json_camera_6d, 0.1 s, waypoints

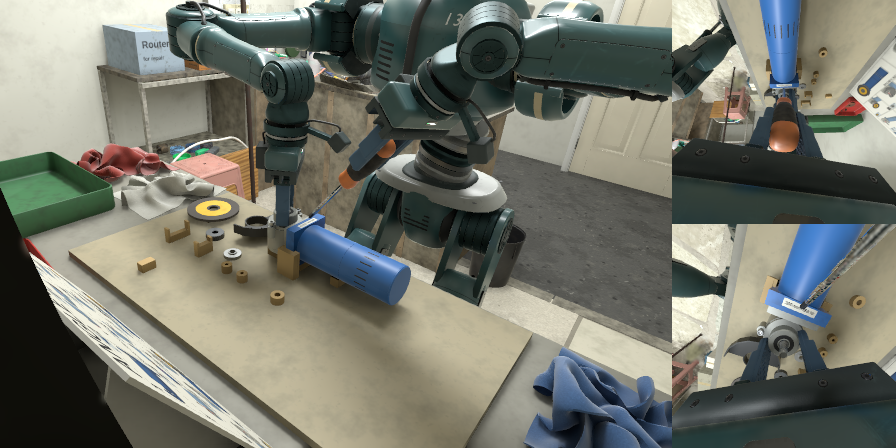R -84 -21 751, -7 88 47, -5 47 -88, 39. L 44 -87 611, -54 48 70, -75 11 -65, 29. Base. Camera 438, 7 -88 -47
{"right": {"position": [-0.084, -0.021, 0.751], "rotation": [0.996, 0.088, -0.008, -0.048, 0.471, -0.881], "gripper": 0.039}, "left": {"position": [0.044, -0.087, 0.611], "rotation": [0.392, 0.870, -0.298, -0.748, 0.113, -0.654], "gripper": 0.029}, "base": [0.000, 0.000, 0.000]}

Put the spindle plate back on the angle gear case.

{"right": {"position": [-0.084, -0.019, 0.752], "rotation": [0.996, 0.087, -0.009, -0.050, 0.471, -0.881], "gripper": 0.052}, "left": {"position": [0.044, -0.087, 0.611], "rotation": [0.393, 0.869, -0.301, -0.746, 0.110, -0.657], "gripper": 0.000}, "base": [0.000, 0.000, 0.000]}
